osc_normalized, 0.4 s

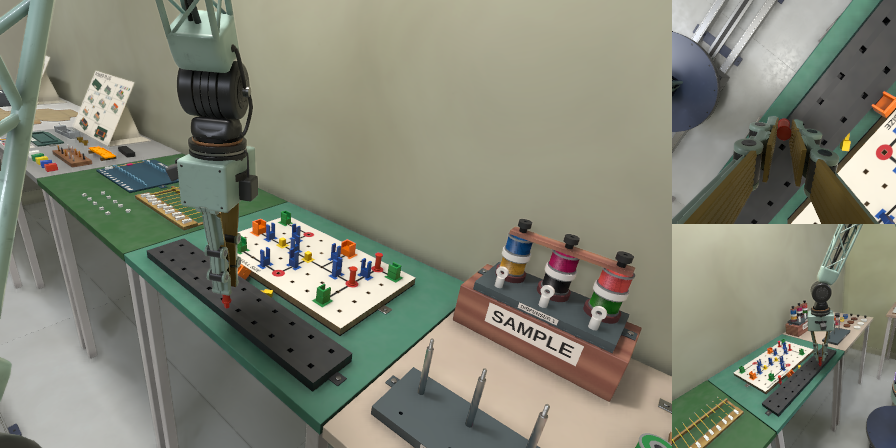R 469 320 93, 0 0 -100, 87 50 1, 17. Base. Camera 103 -249 530, 69 58 -43, 67 -74 7

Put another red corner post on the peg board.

[0.461, 0.155, 0.142, 0.007, -0.002, -0.013, 0.89, 0.000, 0.000, 0.000]
